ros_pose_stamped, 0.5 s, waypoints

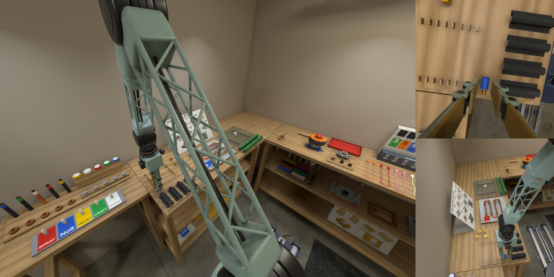R 672 -54 63, 0 0 -100, -100 2 0, 32. Base. Camera 44 147 759, 60 -60 -53, -71 -71 0
pose: {position: {x: 0.6721, y: -0.0543, z: 0.0635}, orientation: {x: -0.701, y: 0.713, z: 0.001, w: 0.001}}
gripper: {position: 0.0319}
base: {forward: 0.0000, left: 0.0000, turn_left: 0.000}

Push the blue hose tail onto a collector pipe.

pose: {position: {x: 0.6720, y: -0.0545, z: 0.0371}, orientation: {x: -0.701, y: 0.713, z: 0.002, w: 0.004}}
gripper: {position: 0.0000}
